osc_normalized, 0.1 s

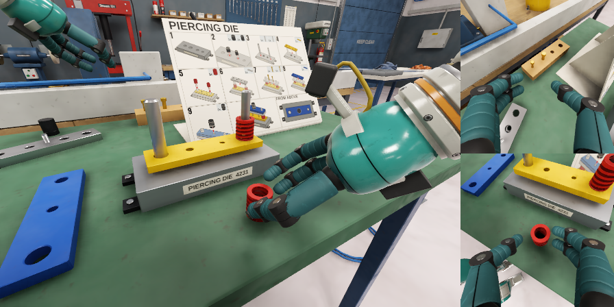R 389 -22 895, 30 63 -71, 90 -44 -1, 47, tips 0 -32 145, 12 31 147, -12 32 146. L 637 343 1029, 74 -18 -65, -23 -97 0, 44, tips 0 31 145, 12 -30 147, -12 -30 147. Base. Head 5 28. Camera 198 8 1048, 88 8 -47, 9 -100 0

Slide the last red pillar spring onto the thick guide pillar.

[0.011, 0.015, -0.028, 0.000, 0.000, 0.000, 0.41, 0.000, 0.007, 0.000, 0.000, -0.008, 0.000, 0.000, -0.007, 0.000, 0.000, 0.000, 0.000, 0.000, 0.000, 0.000, 0.30, 0.000, 0.000, 0.000, 0.000, 0.000, 0.000, 0.000, 0.000, 0.000, 0.000, 0.000, 0.000, 0.000, 0.000]
